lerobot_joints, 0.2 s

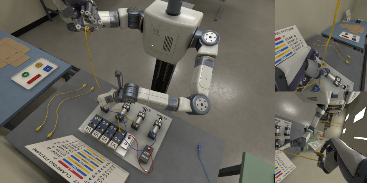R joints 90 49 -36 95 126 -86 -86, 487 -166 588, 63 52 -57, -64 77 0, 3, tips 16 33 107, 20 57 107, 7 45 63, -10 43 56, -22 42 51. L joints 66 17 -68 90 72 -54 43, 530 -140 225, -33 -48 -81, -82 57 0, 21, tips 15 -22 124, 15 -72 125, 7 -43 74, -10 -40 66, -22 -39 60. Torso joints 765. Base. Camera 814 210 897, -51 -26 -82, -50 87 3
{"right_j1.pos": 89.9, "right_j2.pos": 48.7, "right_j3.pos": -35.7, "right_j4.pos": 95.1, "right_j5.pos": 125.6, "right_j6.pos": -86.0, "right_j7.pos": -85.7, "right_grip.pos": 3, "right_thumb_x.pos": 16.3, "right_thumb_y.pos": 33.0, "right_thumb_z.pos": 107.1, "right_index_x.pos": 19.8, "right_index_y.pos": 57.0, "right_index_z.pos": 107.4, "right_middle_x.pos": 6.5, "right_middle_y.pos": 45.5, "right_middle_z.pos": 62.7, "right_ring_x.pos": -9.9, "right_ring_y.pos": 43.0, "right_ring_z.pos": 55.6, "right_little_x.pos": -21.8, "right_little_y.pos": 41.7, "right_little_z.pos": 50.9, "left_j1.pos": 65.8, "left_j2.pos": 16.5, "left_j3.pos": -68.3, "left_j4.pos": 90.5, "left_j5.pos": 71.7, "left_j6.pos": -54.1, "left_j7.pos": 43.3, "left_grip.pos": 22, "left_thumb_x.pos": 15.0, "left_thumb_y.pos": -21.7, "left_thumb_z.pos": 124.0, "left_index_x.pos": 15.3, "left_index_y.pos": -71.8, "left_index_z.pos": 125.3, "left_middle_x.pos": 6.7, "left_middle_y.pos": -43.0, "left_middle_z.pos": 74.1, "left_ring_x.pos": -10.1, "left_ring_y.pos": -40.4, "left_ring_z.pos": 66.2, "left_little_x.pos": -21.5, "left_little_y.pos": -38.7, "left_little_z.pos": 59.6, "t1.pos": 764.7, "forward.pos": 0.0, "left.pos": 0.0, "turn_left.pos": 0.0}

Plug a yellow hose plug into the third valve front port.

{"right_j1.pos": 92.1, "right_j2.pos": 47.3, "right_j3.pos": -35.9, "right_j4.pos": 93.2, "right_j5.pos": 125.3, "right_j6.pos": -87.2, "right_j7.pos": -84.9, "right_grip.pos": 0, "right_thumb_x.pos": 16.7, "right_thumb_y.pos": 40.0, "right_thumb_z.pos": 104.1, "right_index_x.pos": 20.1, "right_index_y.pos": 48.9, "right_index_z.pos": 102.2, "right_middle_x.pos": 6.5, "right_middle_y.pos": 45.5, "right_middle_z.pos": 62.7, "right_ring_x.pos": -10.3, "right_ring_y.pos": 42.7, "right_ring_z.pos": 55.7, "right_little_x.pos": -21.1, "right_little_y.pos": 40.8, "right_little_z.pos": 51.9, "left_j1.pos": 67.2, "left_j2.pos": 20.1, "left_j3.pos": -69.5, "left_j4.pos": 95.0, "left_j5.pos": 67.9, "left_j6.pos": -57.3, "left_j7.pos": 46.1, "left_grip.pos": 22, "left_thumb_x.pos": 15.0, "left_thumb_y.pos": -21.8, "left_thumb_z.pos": 124.0, "left_index_x.pos": 14.8, "left_index_y.pos": -72.1, "left_index_z.pos": 125.1, "left_middle_x.pos": 6.6, "left_middle_y.pos": -43.1, "left_middle_z.pos": 74.3, "left_ring_x.pos": -10.2, "left_ring_y.pos": -40.7, "left_ring_z.pos": 65.2, "left_little_x.pos": -21.3, "left_little_y.pos": -38.7, "left_little_z.pos": 59.8, "t1.pos": 764.7, "forward.pos": 0.0, "left.pos": 0.1, "turn_left.pos": 0.0}
